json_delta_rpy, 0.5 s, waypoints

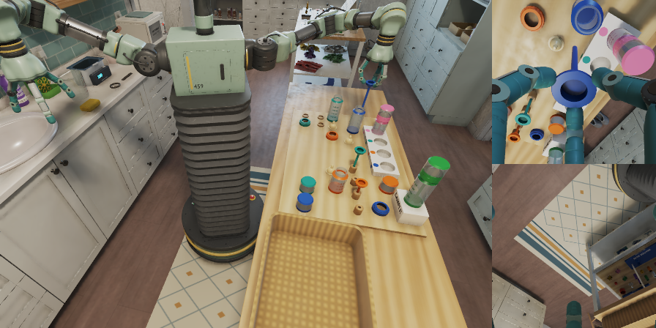R 320 -468 393, 0 0 -100, 0 100 0, 142, tips 0 -82 147, 71 41 147, -71 41 147. L 90 665 296, 0 0 -100, -63 78 0, 38, tips 0 27 146, 23 -13 146, -24 -13 146. Base. Camera 1047 31 780, -73 8 -68, 12 99 0

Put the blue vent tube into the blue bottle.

{"right": {"position": {"x": -0.1, "y": 0.0, "z": 0.1}, "rotation": {"roll": 0.1, "pitch": 0.1, "yaw": 0.0}}, "left": {"position": {"x": -41.1, "y": 17.0, "z": -15.6}, "rotation": {"roll": 0.0, "pitch": 0.0, "yaw": 0.5}, "grip": 0.16, "thumb": {"thumb_x": 0.0, "thumb_y": -3.3, "thumb_z": -1.5}, "index": {"index_x": -4.8, "index_y": 3.0, "index_z": -1.5}, "middle": {"middle_x": 5.3, "middle_y": 1.9, "middle_z": -1.6}}}
